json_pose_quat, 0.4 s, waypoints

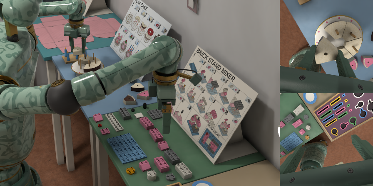R 603 -355 339, 0 0 -100, 0 -100 0, 110. L 303 544 130, 0 -1 -100, 96 -28 0, 45. Base. Camera 461 -1454 1081, 6 86 -51, 100 -6 1
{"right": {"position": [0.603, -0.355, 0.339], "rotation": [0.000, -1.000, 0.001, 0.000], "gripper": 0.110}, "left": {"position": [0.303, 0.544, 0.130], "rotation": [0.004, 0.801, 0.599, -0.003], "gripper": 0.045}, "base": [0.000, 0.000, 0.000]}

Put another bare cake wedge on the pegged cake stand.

{"right": {"position": [0.604, -0.356, 0.339], "rotation": [0.000, -1.000, 0.000, 0.000]}, "left": {"position": [0.303, 0.547, 0.128], "rotation": [0.003, 0.798, 0.603, -0.001], "gripper": 0.040}}
